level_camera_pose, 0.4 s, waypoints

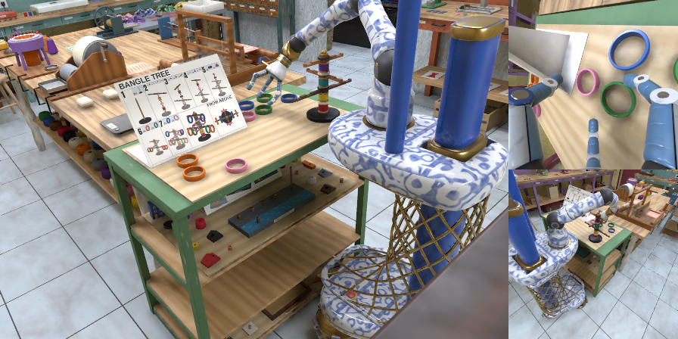R -23 623 1636, -65 70 -30, 64 71 29, 100, tips 0 -58 147, 50 29 147, -50 29 147. Base. Camera 1560, -4 51 86, 100 7 0
R494656659435570470564571529100t500500500i500500500m500500500 B500500500

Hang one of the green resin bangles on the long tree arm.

R494667659435570470563572529100
